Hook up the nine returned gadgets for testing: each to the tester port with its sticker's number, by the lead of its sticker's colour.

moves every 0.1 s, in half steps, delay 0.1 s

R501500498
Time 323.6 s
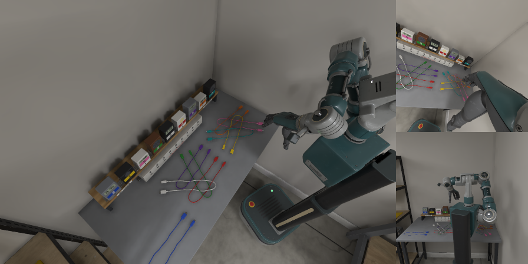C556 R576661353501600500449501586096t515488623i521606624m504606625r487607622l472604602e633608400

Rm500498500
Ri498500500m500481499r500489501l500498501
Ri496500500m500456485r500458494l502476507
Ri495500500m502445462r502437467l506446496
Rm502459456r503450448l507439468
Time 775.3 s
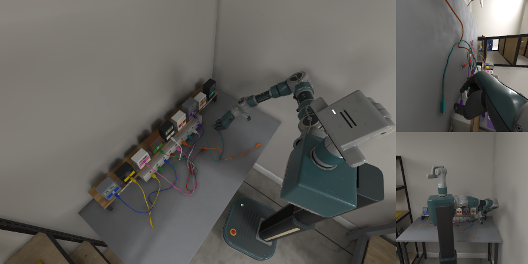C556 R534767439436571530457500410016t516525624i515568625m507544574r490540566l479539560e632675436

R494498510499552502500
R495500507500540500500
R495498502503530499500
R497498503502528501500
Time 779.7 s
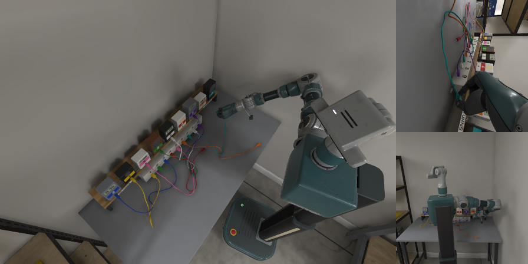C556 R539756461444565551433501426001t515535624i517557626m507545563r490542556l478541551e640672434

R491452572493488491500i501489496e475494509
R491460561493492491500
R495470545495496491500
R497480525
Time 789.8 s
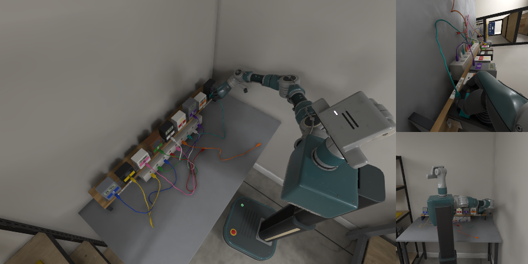C556 R532749487443574535451504413000t521537624i517558626m507545563r490543556l478542551e618679436

R499500497499502502500
R501498496499504502500
R502498494499504502500
R505496493499504502500
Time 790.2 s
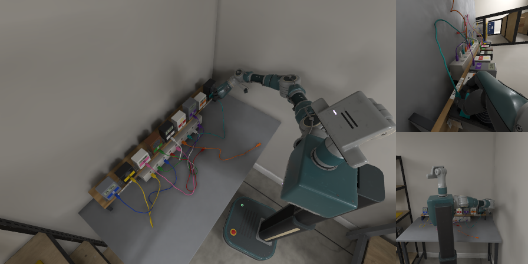C556 R532749486443574536450503414000t520537624i516558626m507545563r490543556l478542551e620678437

R503498493
Rt499528487i505469484m500500499
R503496493t499525489i505472486
Rt499521492i504476489r500500499
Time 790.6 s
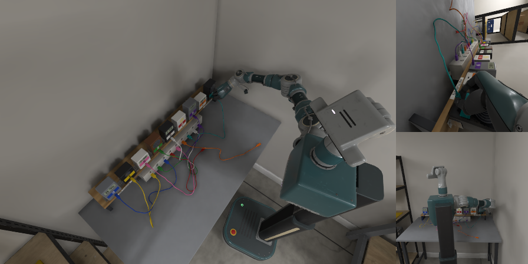C556 R532749486443573536449502414000t519536624i516558626m507545563r490543556l478542551e621678437

Rt499524490i504473487
Rt500520493i504478491
Rt500507498i501492498r500500501
Rt500500499i500501500
Rt500499500i500501500
Rt500499499i500502499
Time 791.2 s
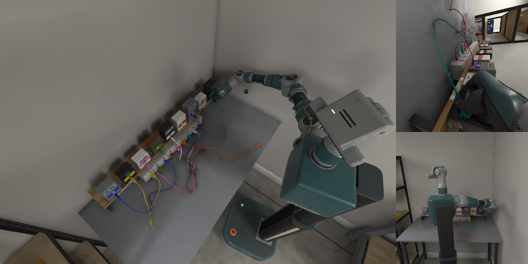C556 R533749486443573536448502414003t518534624i516559626m507545562r490543556l478541551e622678437

Rt500499500i500502500
Rt500495500i500506500m500500502r500499501l500499501
Rt498491500i499509500m500500504r500498504l501497503
Rt497493500i499507499m500497506r500499504l501498505
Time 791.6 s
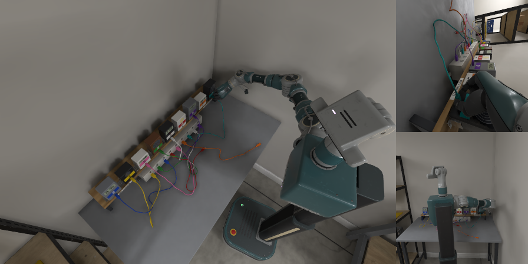C556 R533749486443574536449502414008t518531624i516563626m507545563r490542557l478541551e622678437

Rm500500505r500499503
Rm500500503r500500502l500500502
Rm500500502r500500502l500500502
Rm500500502r500500502
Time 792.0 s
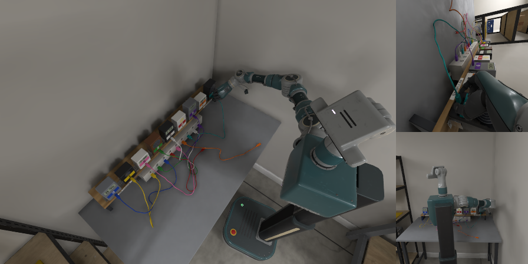C556 R533749486443574536449502414016t515525624i515569625m507543570r490541562l479539557e622678437

Ri500499500r500500502l500500502
Rm499500502r500500502
Rm499500502r500500502l500500502
R502496494m500500502
R506480485m500500502r500499501
R509464471m500500502r500499501
R510460459m500500502
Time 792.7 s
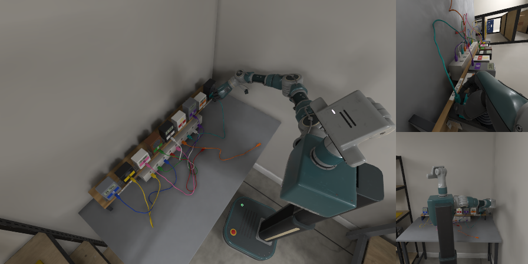C556 R533747484443574536448502414016t515525624i515569625m506543573r490541565l478539559e626675437

R510468454
R504482469
R501494487
hold
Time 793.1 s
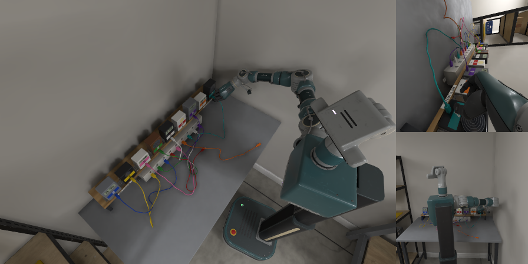C556 R535741477443574536448502414016t515525624i515568625m506543574r490540566l478539559e631671437

R501498498
hold
hold
hold
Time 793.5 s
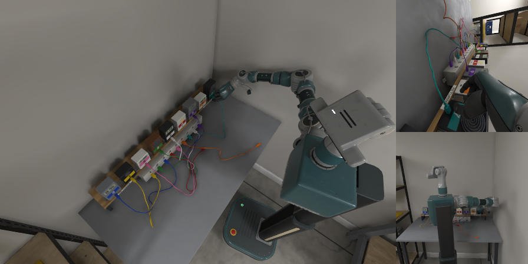C556 R534741477443574536448502414016t515525624i515568625m506543574r490540566l478539559e631671437

R503496499
hold
hold
hold
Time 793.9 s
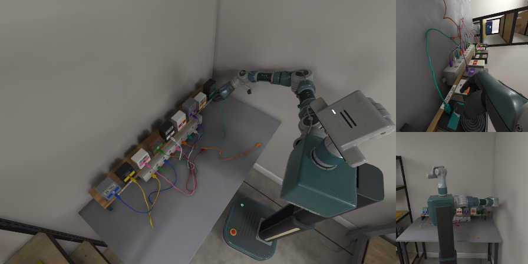C556 R535741478443574536448502414016t515525624i515568625m506543574r490540566l478539559e631671437

R491498473501500503500
R482500448502502505500
R471500417505502509500
R463500399506502511500
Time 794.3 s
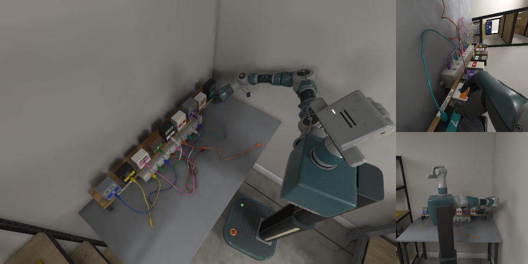C556 R531741468441571538448502415016t515525624i515568625m506543574r490540566l478539559e634670436

R458500389506502513500
R458502389506502513500
R459502387506504511500
R459500391505506509500
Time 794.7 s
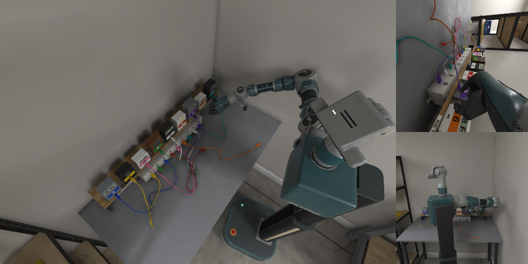C556 R522742445436564543445501416016t515525624i515568625m506543574r490540566l478539559e635670436

R469496416502508505500
R480494447499510502500
R489494463497512501500
R492496467498512499500
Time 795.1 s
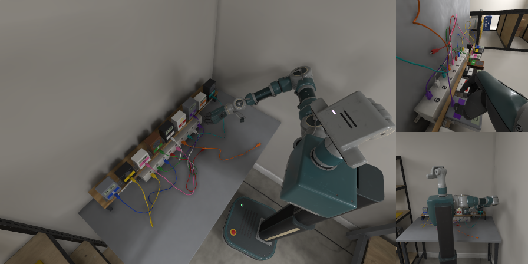C556 R517742433438562548439500421016t515525624i515568625m506543574r490540566l478539559e628665438

R494496467499512497500
R494496467499510497500
R494498467499512497500
R494496461495524496500
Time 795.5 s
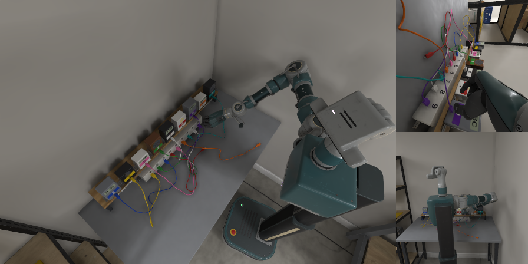C556 R515742427443563552432500426016t515525624i515568625m506543574r490540566l478539559e621660439

R494494455488544491500e452496502
R499492454484558487500e452512500
R506496464480562486500
R509494471477562489500
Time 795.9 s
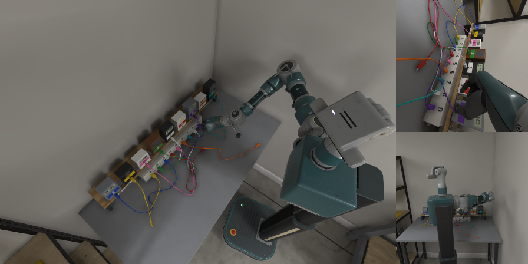C556 R516741419470573561410500456016t515525624i515568625m506543574r490540566l478539559e610661439

R508492475475562492500
R507494477476562495500e443504492
R505498476477562497500e444510490
R500508474485564500500e431518485
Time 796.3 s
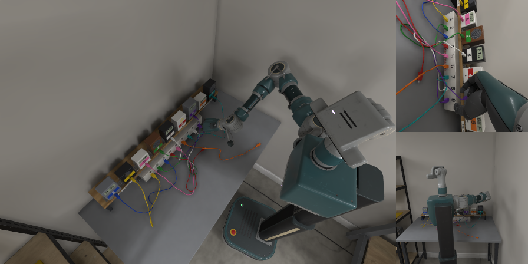C556 R519740414500585553400500501016t515525624i515568625m506543574r490540566l478539559e598662438

R497522471493566501500e413528476
R488540470503564499500
R480558468514562493500e378560438
R473570470522558487500e374560422
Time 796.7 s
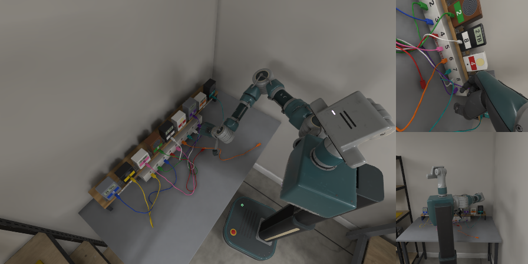C556 R517749408526584548411501546016t515525624i515568625m506543574r490540566l478539559e576671429

R471574471526552484500e384566407
R475564475522542483500
R486546481516530487500
R493524491509516493500
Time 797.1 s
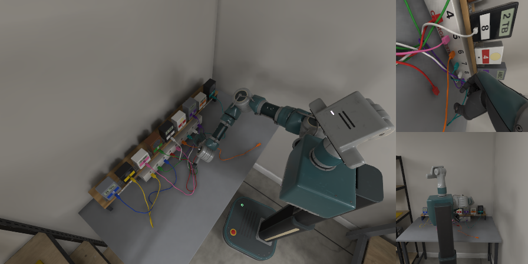C556 R513761403550572548430500572016t515525624i515568625m506543574r490540566l478539559e558684412

hold
hold
R501500498
hold
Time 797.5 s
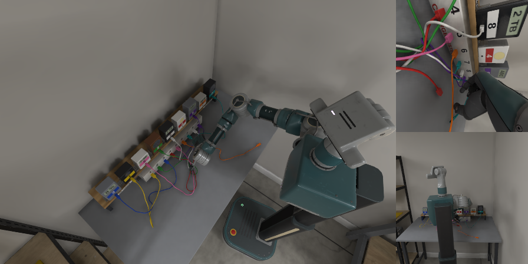C556 R513763403552571548432500573016t515525624i515568625m506543574r490540566l478539559e556685410

R500512496499496502500
R502530494493490506500
R504548495491488507500
R502558494493488508500
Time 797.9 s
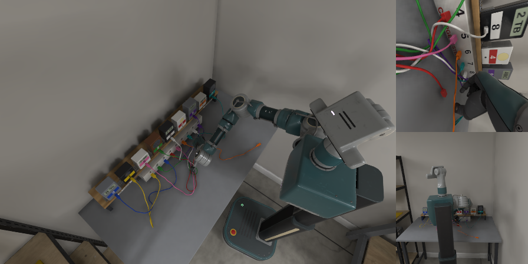C556 R513769402547574548428500569016t515525624i515568625m506543574r490540566l478539559e558688411

R496550490495492507500e500520489
R488530480
R486512481
R494504489
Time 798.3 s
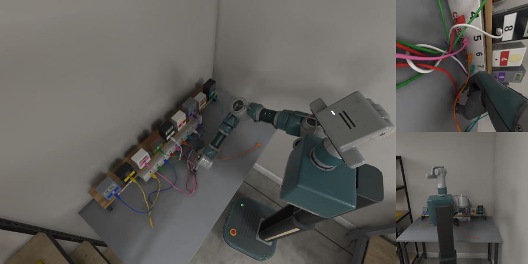C556 R511776400543576548426500567016t515525624i515568625m506543574r490540566l478539559e557691408

hold
hold
hold
hold
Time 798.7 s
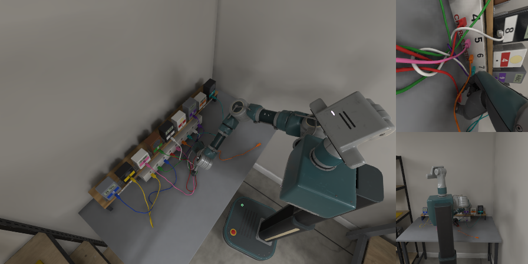C556 R510777400543576548426500567016t515525624i515568625m506543574r490540566l478539559e557691407

R501500498
hold
R501500498
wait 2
R500500496500496500500t500502500i500497500
R500498494498494499500t500504500i500496500
R500498494498494499500i500496500
Rt500504500i500495500
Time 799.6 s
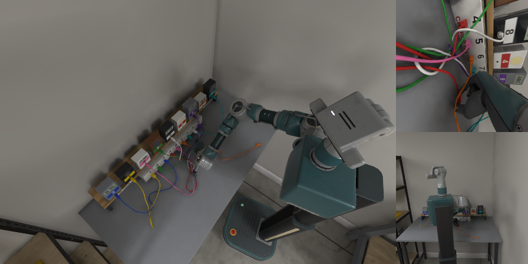C556 R510777399542577549423501564011t515528624i515565625m506543574r490540566l478539559e557691408

Rt499504500i500495500
Ri500495500
Rt500503500i501495500
Rt500504500i500495500
